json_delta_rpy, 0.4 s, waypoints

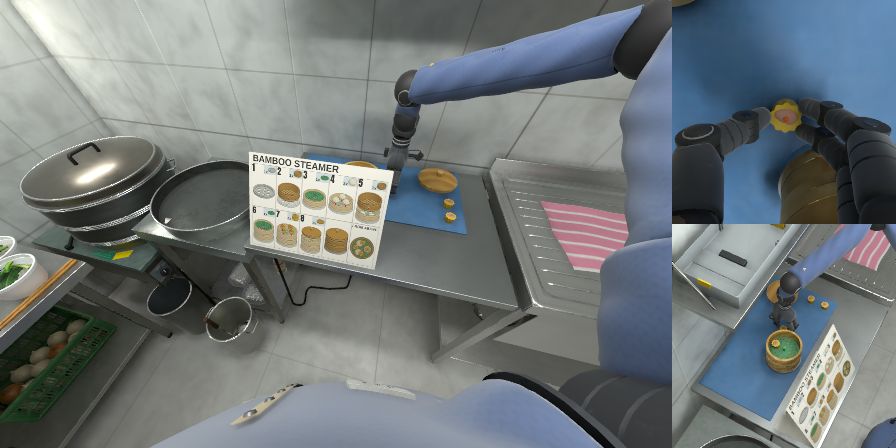R 836 -269 42, 0 0 -100, -92 38 0, 28, tips 0 -26 177, 15 25 178, -15 24 178. Base. Camera 136 -10 619, 66 -3 -75, -5 -100 0

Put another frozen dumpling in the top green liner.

{"arm": {"position": {"x": 0.2, "y": 0.0, "z": 2.9}, "grip": 0.08, "thumb": {"thumb_x": 0.0, "thumb_y": 6.0, "thumb_z": -2.0}, "index": {"index_x": 0.0, "index_y": -4.0, "index_z": -1.0}, "middle": {"middle_x": 0.0, "middle_y": -2.0, "middle_z": -1.0}}}
